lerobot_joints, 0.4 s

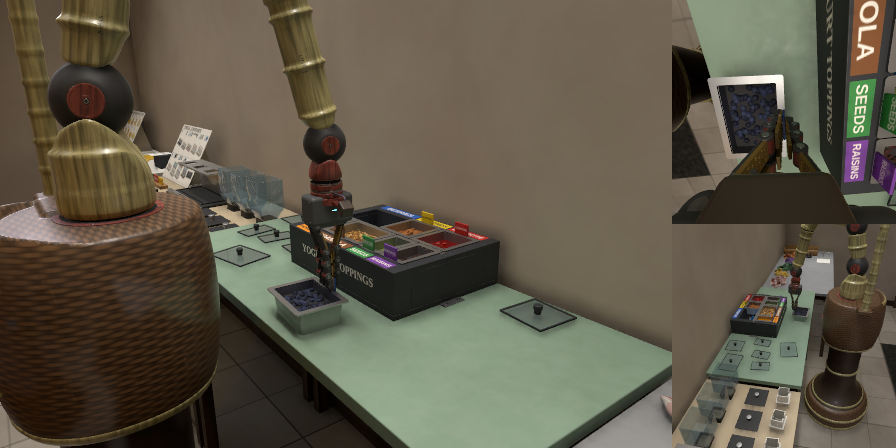R joints 17 11 49 106 -1 13 -101, 411 -119 77, 0 0 -100, 100 -9 0, 3. Torso joints 324. Base. Camera -120 -944 491, 53 80 -29, 83 -56 -3
{"j1.pos": 17.4, "j2.pos": 11.4, "j3.pos": 48.9, "j4.pos": 106.3, "j5.pos": -0.9, "j6.pos": 13.0, "j7.pos": -101.2, "grip.pos": 3, "t1.pos": 323.5, "forward.pos": 0.0, "left.pos": 0.0, "turn_left.pos": 0.0}

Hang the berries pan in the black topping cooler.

{"j1.pos": 16.4, "j2.pos": 6.3, "j3.pos": 45.6, "j4.pos": 109.1, "j5.pos": -0.6, "j6.pos": 18.5, "j7.pos": -100.5, "grip.pos": 0, "t1.pos": 323.6, "forward.pos": 0.0, "left.pos": 0.0, "turn_left.pos": 0.0}
